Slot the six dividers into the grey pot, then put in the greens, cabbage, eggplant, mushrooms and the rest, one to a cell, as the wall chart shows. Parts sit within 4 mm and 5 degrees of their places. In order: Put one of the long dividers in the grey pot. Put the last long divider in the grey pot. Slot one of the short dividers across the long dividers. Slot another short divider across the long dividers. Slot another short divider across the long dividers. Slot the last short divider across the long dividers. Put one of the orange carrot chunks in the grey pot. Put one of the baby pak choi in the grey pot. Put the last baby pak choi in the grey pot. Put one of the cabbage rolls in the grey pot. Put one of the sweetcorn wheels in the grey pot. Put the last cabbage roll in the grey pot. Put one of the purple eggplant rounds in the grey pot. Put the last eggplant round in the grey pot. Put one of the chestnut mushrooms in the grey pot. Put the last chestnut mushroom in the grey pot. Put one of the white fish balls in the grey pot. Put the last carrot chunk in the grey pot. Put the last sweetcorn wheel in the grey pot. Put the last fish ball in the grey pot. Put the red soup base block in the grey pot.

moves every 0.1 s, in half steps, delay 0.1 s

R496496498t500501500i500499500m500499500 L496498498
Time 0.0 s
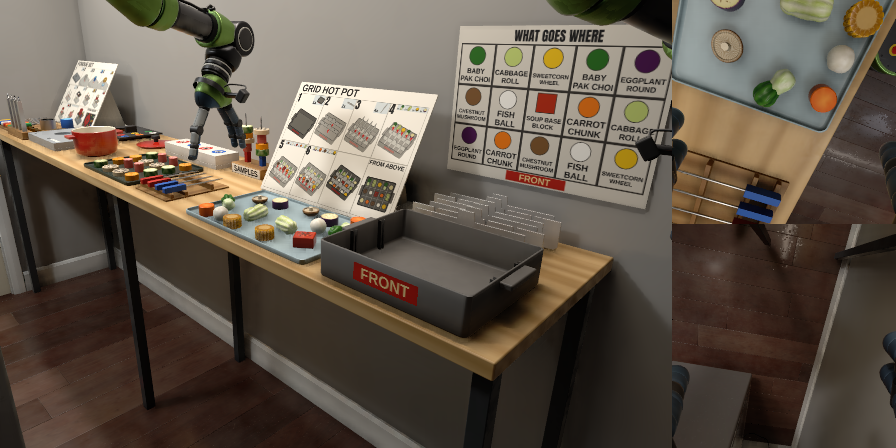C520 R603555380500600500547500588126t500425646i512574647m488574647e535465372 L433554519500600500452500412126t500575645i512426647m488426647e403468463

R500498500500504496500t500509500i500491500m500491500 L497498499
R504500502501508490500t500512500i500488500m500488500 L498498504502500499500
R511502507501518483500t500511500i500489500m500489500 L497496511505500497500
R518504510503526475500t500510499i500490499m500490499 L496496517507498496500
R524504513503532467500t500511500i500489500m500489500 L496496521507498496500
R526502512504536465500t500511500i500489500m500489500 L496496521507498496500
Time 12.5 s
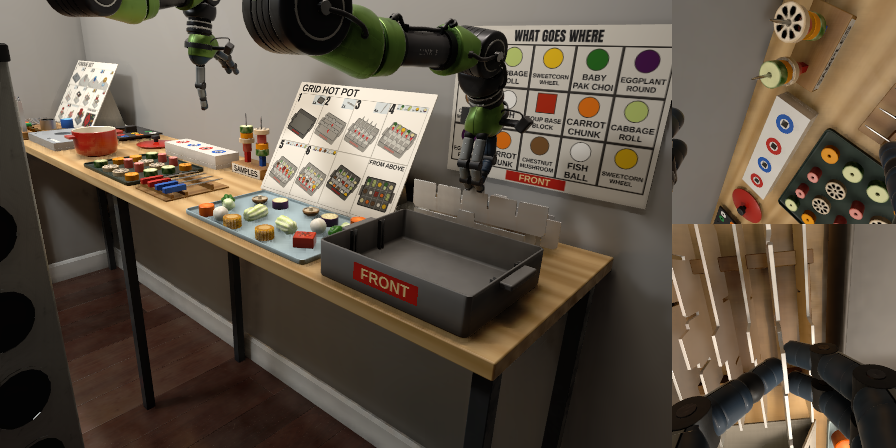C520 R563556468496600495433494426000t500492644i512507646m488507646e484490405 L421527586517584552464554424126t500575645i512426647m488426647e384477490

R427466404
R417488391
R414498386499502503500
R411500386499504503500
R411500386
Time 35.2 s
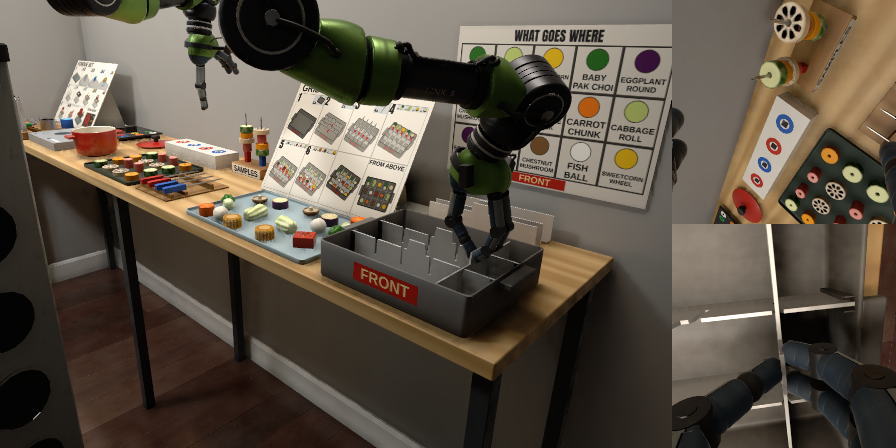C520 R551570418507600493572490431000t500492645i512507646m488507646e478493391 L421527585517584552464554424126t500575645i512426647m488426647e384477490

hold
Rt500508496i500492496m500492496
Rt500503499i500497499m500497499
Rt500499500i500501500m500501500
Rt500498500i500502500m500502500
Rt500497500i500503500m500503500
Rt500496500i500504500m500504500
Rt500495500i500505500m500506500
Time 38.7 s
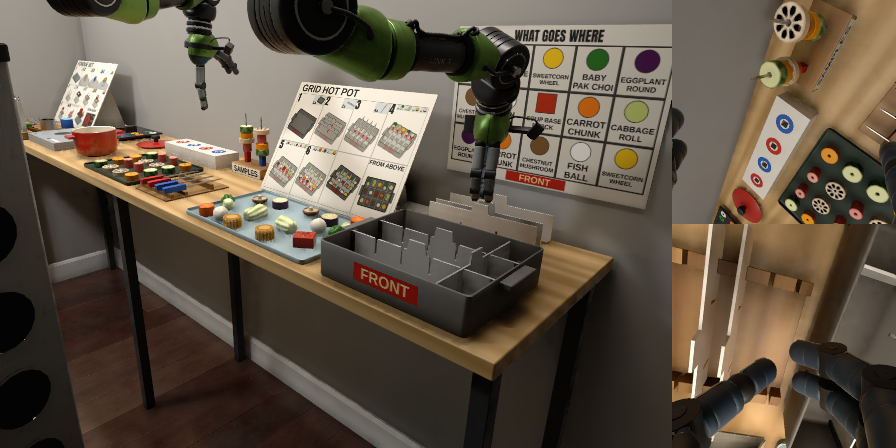C520 R565561463497600493458493410009t500486645i512512646m488512647e487489404 L421527586517584552464554424126t500575645i512426647m488426647e384477490

R516504553502544499500
R512508542501534497500
R506506525501522497500
hold
R499500503
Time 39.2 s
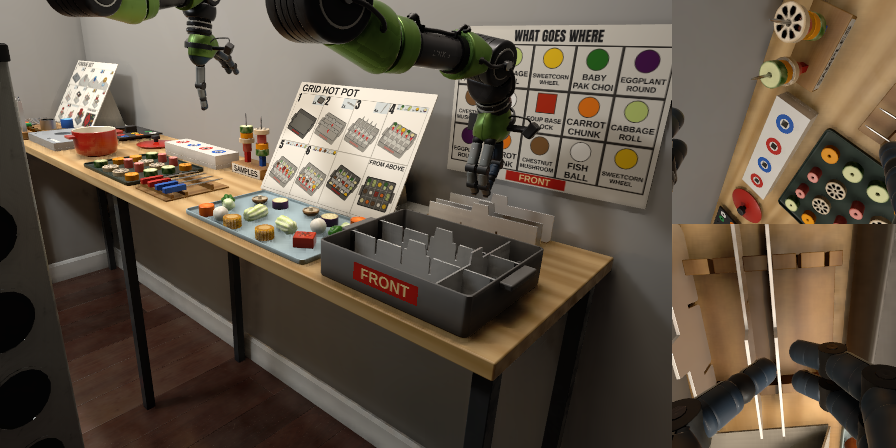C520 R568562473495600495435493425009t500486645i512512646m488512647e492486411 L421527586517584552464554424126t500575645i512426647m488426647e384477490

hold
hold
hold
R499514498
R499532498
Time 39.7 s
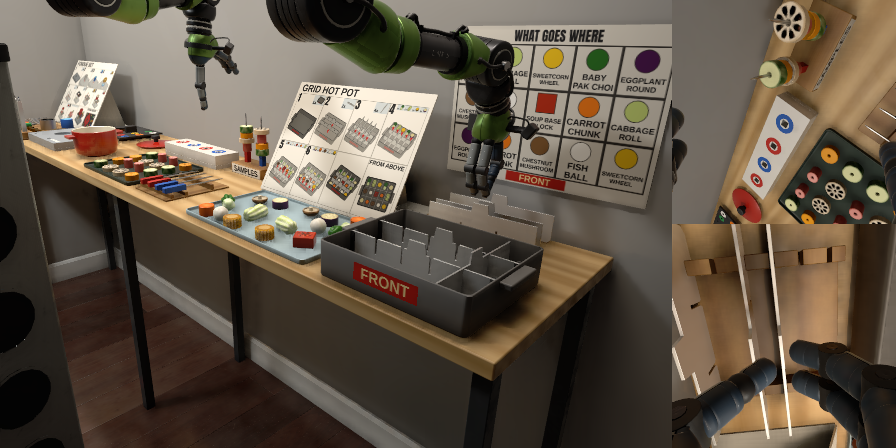C520 R568562474496600495433494426009t500486645i512512646m488512647e492486411 L421527585517584552464554424126t500575645i512426647m488426647e384477490

R499544498
R499544498t500503500i500496500m500496500
R499532498t500504500i500495500m500495500
R499518498i500495500m500495500
Rt500504501i500495500m500495500
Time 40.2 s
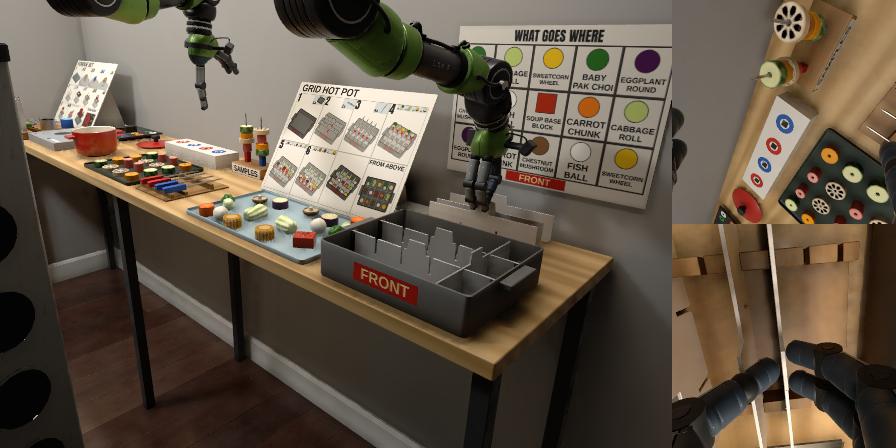C520 R568570474496600495433493426003t500489645i512509647m488509647e494485413 L421527586517584552464554424126t500575645i512426647m488426647e384477490

Rt500504501i500495500m500496500
Rt500503498i500497498m500497498
Rt500508495i500494496m500493496
Rt500512493i500491495m500491495
Rt500511494i500492496
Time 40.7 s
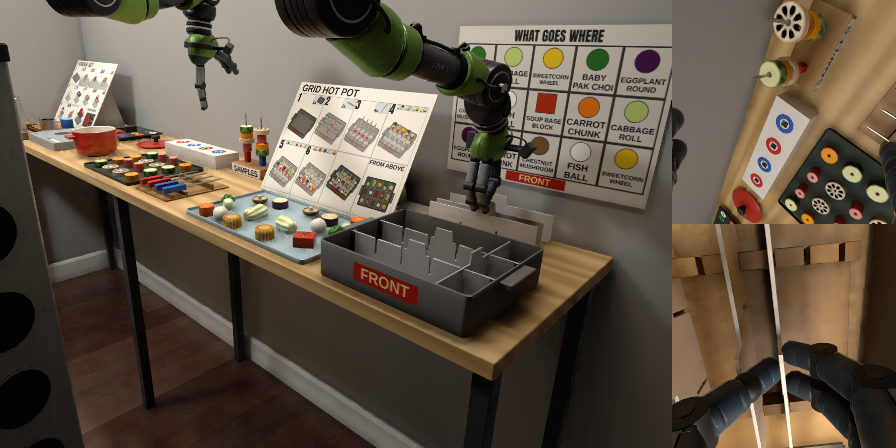C520 R568571474496600495433494426000t500491645i512507646m488506646e494485413 L421527585517584552464554424126t500575645i512426647m488426647e384477490

Rt500511495i500492497m500491496
R497484499
R496462498
R499432498
R498402497
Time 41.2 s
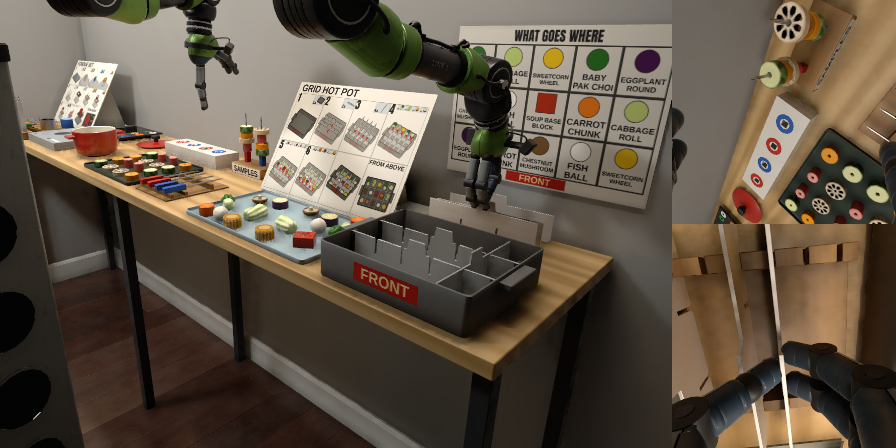C520 R568568474496600495433494426000t500491644i512507646m488506646e493485413 L421527586517584552464554424126t500575645i512426647m488426647e384477490

R495390491500492500500
R486398478498482501500
R479422466498470501500
R473454456498460501500
R470478451498452501500
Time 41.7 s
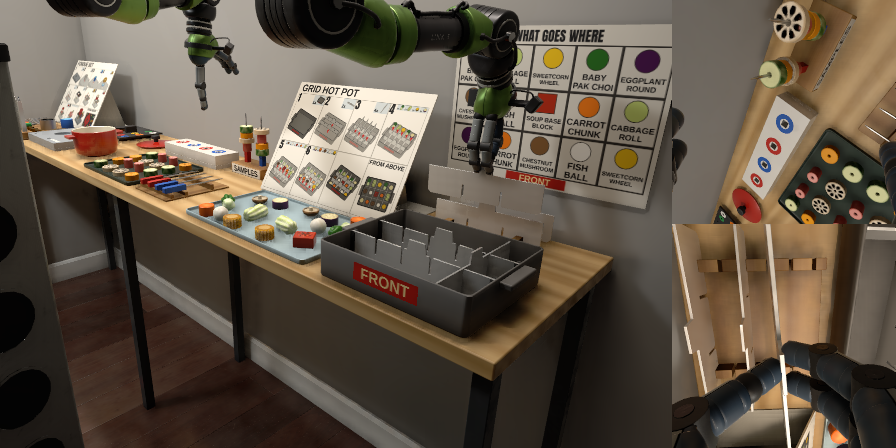C520 R566550471497600494441494420000t500491644i512507646m488506646e489488408 L421527586517584552464554424126t500575645i512426647m488426647e384477490

R468494447498448501500
R466498445498448501500
R466500445498448501500
R465500447498448501500
R466498445498448501500
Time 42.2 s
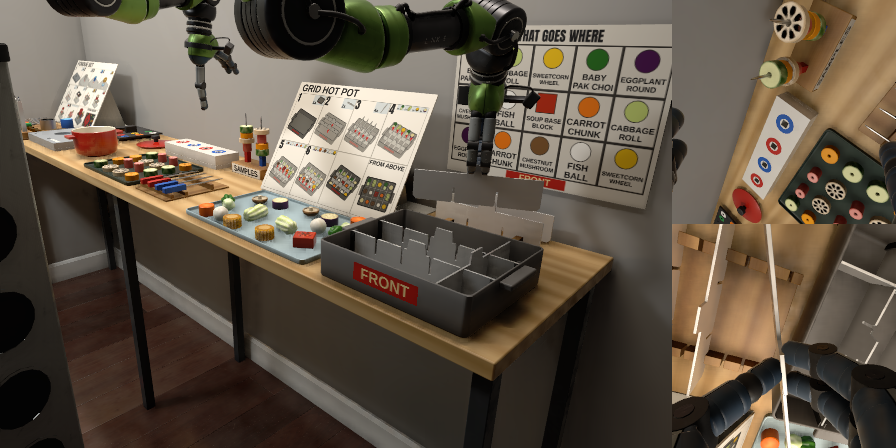C520 R560548460499600492472492404000t500491644i512507646m488506646e483491402 L421527586517584552464554424126t500575645i512426647m488426647e384477490

R466500445498448501500
R466498445498448501500
R466500445498448501500
R466500445498450501500
R466500445498450501500
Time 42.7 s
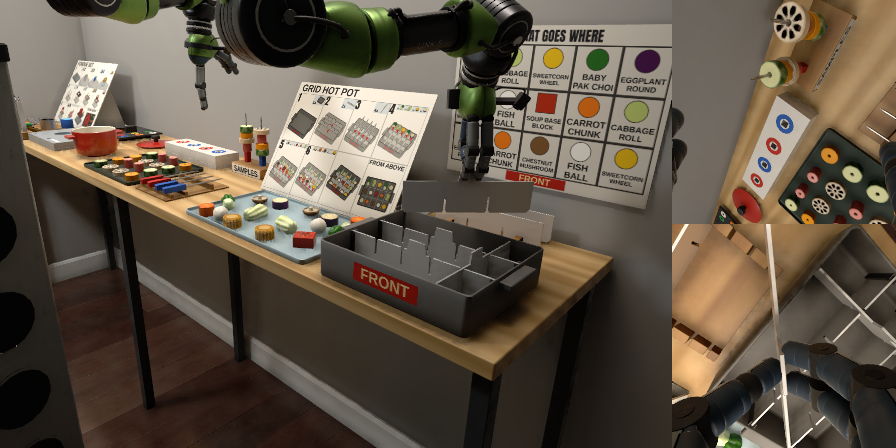C520 R554549450502600491507491401000t500491644i512507646m488506646e478493397 L421527586517584552464554424126t500575645i512426647m488426647e384477490

R466500445498450501500
R465498447498448501500
R465500447498448501500i500491496
R468498447498448501500
R466500445497448499500
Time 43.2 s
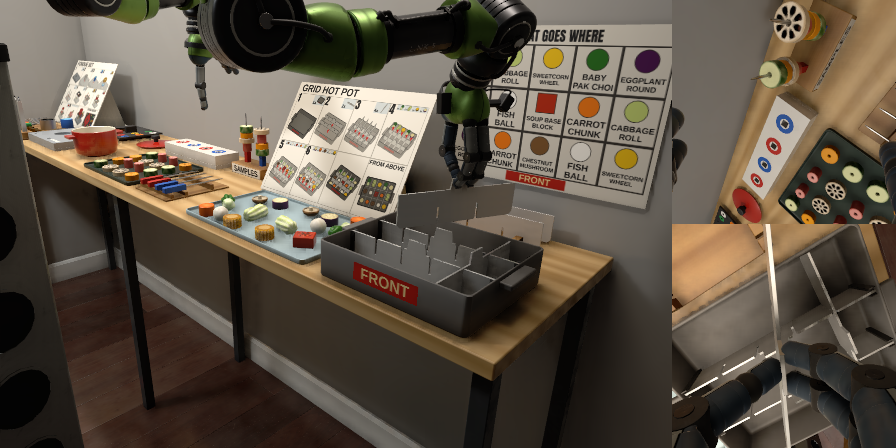C520 R548549439505600492541491409000t500491644i512507646m488506646e473494393 L421527586517584552464554424126t500575645i512426647m488426647e384477490

R468500447496448500500
R466502445497450502500
R473508456494458506500
R482516471490472511500
R493520485488484512500
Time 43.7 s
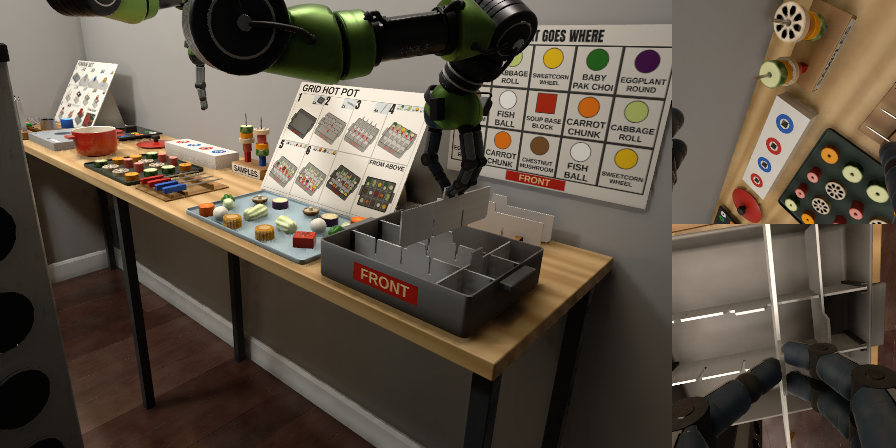C520 R542550430507599492568489428000t500491644i512507646m488506646e469494390 L421527585517584552464554424126t500575645i512426647m488426647e384477490

hold
hold
hold
hold
hold
